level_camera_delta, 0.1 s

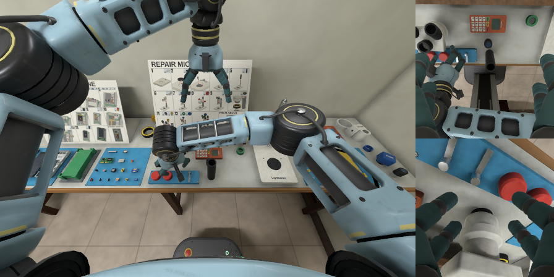R -135 494 273, -13 97 22, -86 0 -50, 56, tips 19 -36 131, 19 36 131, -19 36 131, -19 -36 131. L -5 233 364, 0 100 0, 100 0 0, 112, tips 19 66 131, 19 -66 131, -19 -66 131, -19 66 131. Base. Head 0 50. Camera 1368, 0 77 64, 100 0 0

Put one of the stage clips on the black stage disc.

R502501501500500500501t500500500i500501500m500500500r500499500 L500500500 E499500
